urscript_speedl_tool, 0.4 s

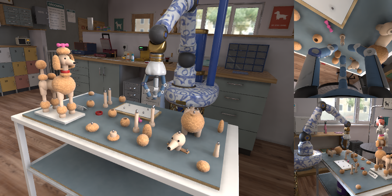R 43 222 735, 0 100 1, 89 0 -45, 30, tips 0 -24 147, 20 11 146, -20 11 146. Base. Camera 385, 2 31 95, 100 -5 0

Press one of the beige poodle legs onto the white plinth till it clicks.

speedl(in_tool([-0.009, 0.003, 0.051, 0.00, 0.00, 0.00]), a=5)
rq_move(200)
set_thumb([0.000, 0.000, 0.000])
set_index([0.000, 0.000, 0.000])
set_middle([0.000, 0.000, 0.000])
set_base([0.000, 0.000, 0.000])
